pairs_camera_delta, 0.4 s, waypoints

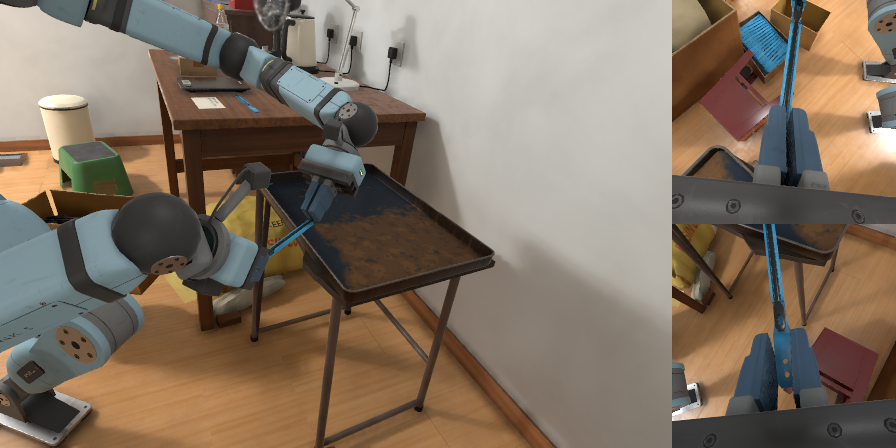R -115 52 542, 30 25 92, 87 31 -37, 14. L -37 -24 661, -42 87 -28, -88 -30 37, 3. Camera 1083, 9 -86 -50

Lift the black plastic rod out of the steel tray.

R: position x=+0 y=+0 z=+0 rotation rx=+0.3 ry=+0.0 rz=-0.3 grip=-14 | L: position x=+0 y=+0 z=+0 rotation rx=+0.2 ry=-0.1 rz=-0.3 grip=+29
